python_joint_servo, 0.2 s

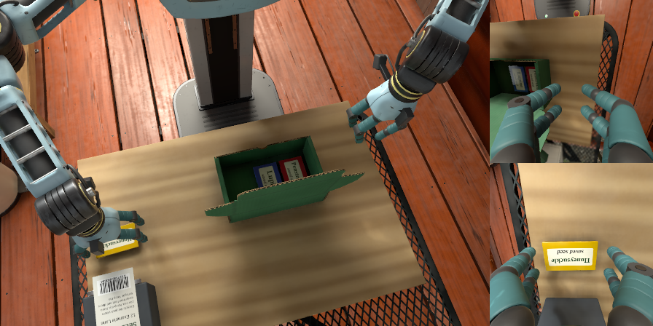R joints 100 53 -113 77 -81 76 109, 545 -355 785, 0 0 -100, -4 100 0, 101, tips 19 -59 131, 19 59 131, -19 59 131, -19 -59 131. L joints 125 49 -124 102 -62 73 132, 476 197 892, -1 -17 -98, 0 98 -17, 28, tips 18 22 131, 19 -23 131, -19 -23 131, -19 22 131. Torso joints 565. Base. Camera 773 -133 1560, -39 10 -92, 24 97 0
right.servo_j([1.740, 0.920, -1.977, 1.337, -1.405, 1.329, 1.911])
right.gripper.move(0.101)
right.move_thumb(0.019, -0.059, 0.131)
right.move_index(0.019, 0.059, 0.131)
right.move_middle(-0.019, 0.059, 0.131)
right.move_ring(-0.019, -0.059, 0.131)
left.servo_j([2.182, 0.853, -2.167, 1.778, -1.074, 1.277, 2.310])
left.gripper.move(0.028)
left.move_thumb(0.018, 0.022, 0.131)
left.move_index(0.019, -0.023, 0.131)
left.move_middle(-0.019, -0.023, 0.131)
left.move_ring(-0.019, 0.022, 0.131)
torso.move(0.565)
base.move(0.000, 0.000, 0.000)

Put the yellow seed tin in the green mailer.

right.servo_j([1.697, 0.910, -1.983, 1.320, -1.413, 1.287, 1.907])
right.gripper.move(0.102)
left.servo_j([2.183, 0.853, -2.167, 1.779, -1.075, 1.277, 2.310])
left.gripper.move(0.029)
left.move_thumb(0.018, 0.023, 0.131)
left.move_index(0.019, -0.022, 0.132)
left.move_ring(-0.019, 0.023, 0.131)
